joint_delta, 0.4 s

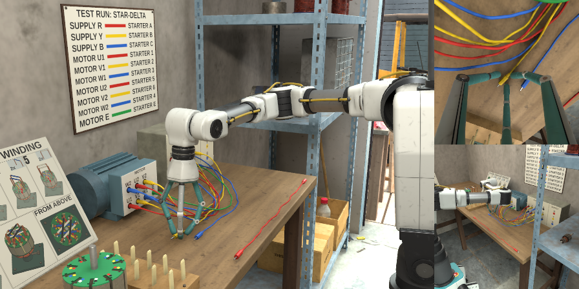R joints 88 25 -90 105 82 -83 -95, 578 17 11, 2 9 -100, -100 9 -1, 26, tips 0 -22 199, 14 8 198, -17 10 199. Torso joints 276. Base. Camera 74 900 533, 40 -88 -27, -91 -41 -1

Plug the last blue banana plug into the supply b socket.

R513502511505517486501474t500511497i491495497m511493496 B500500500
